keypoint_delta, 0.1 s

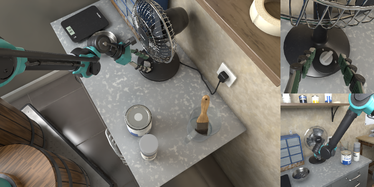R -4 924 560, 71 70 8, 11 0 -99, 58. Camera 987, -3 92 40, 100 3 0

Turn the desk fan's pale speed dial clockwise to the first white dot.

R497496500
